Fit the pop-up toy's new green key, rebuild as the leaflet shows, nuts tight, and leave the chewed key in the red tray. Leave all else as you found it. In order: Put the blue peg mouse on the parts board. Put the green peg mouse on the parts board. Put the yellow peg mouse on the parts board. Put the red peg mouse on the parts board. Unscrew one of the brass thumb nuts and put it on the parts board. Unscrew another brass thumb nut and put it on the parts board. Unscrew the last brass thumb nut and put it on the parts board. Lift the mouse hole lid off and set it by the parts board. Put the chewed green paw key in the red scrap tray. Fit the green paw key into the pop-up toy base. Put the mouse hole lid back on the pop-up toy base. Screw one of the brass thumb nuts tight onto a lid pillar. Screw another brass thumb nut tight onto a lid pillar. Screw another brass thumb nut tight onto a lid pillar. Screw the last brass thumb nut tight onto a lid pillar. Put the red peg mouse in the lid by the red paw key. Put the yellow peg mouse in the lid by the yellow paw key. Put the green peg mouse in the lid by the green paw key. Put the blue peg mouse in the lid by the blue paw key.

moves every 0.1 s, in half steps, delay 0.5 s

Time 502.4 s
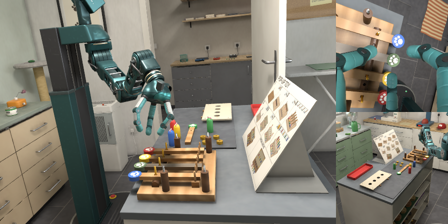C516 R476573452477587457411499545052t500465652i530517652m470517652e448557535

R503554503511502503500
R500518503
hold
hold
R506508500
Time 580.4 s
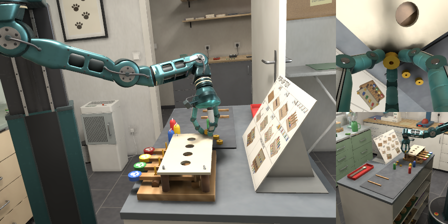C516 R527589483500600500477500597023t500478652i517510652m484509652e459532482

R499500498499438498500t500499500m500500501
R502500499500492500500t500503498i493496497m504498498
R500500500502556501500t500507496i489494494m509495495
R501500502502600499500t500509496i487492493m512493493
R502500501500620500500m511494494
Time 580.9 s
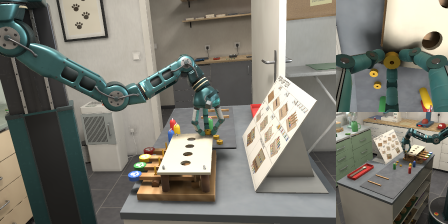C516 R526589484499600500410499543023t500479652i518510653m484509652e449549476

R502498501498618501500i489494495m510494495
R502498499498600499500t500508497
R500498500498582499500
R500498500498574501500t500507497i491495495m508495496
R500498500498552501500t500503499i496498498m503498498
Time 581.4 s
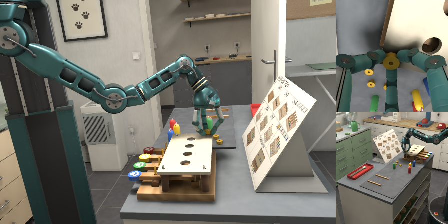C516 R526589483500600501414499551020t500480651i516509652m485509651e449549476

Rt500499500i501500500m499500500
R500498500500482500500
R499498498501450502500t500498500i501501500m499501500
R498500499500434500500t500498500i502501500m498501500
R499500498500422500500
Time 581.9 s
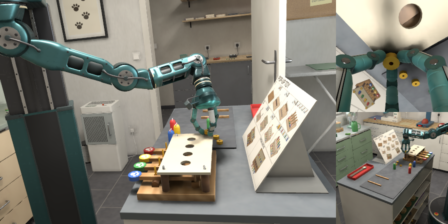C516 R526589483500600500483500598019t500480651i516509652m486508651e460530482

R498502499500402500500
R499502498500386500500t500503501i496498500m502499501
R498500499500380500500
R499498498499396498500t500504500i499499500
R501500498501442498500t500502499i498499499
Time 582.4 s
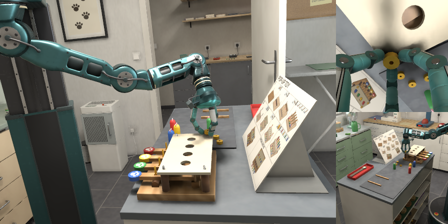C516 R527589483500600500464500593025t500477652i518510652m484509651e457536481

Rt500505498i493496497m506497497
R500500500500498500500t500507496i489493494m510494494
R500500500t500505498i491495496m508495496
hold
R500498500500518500500
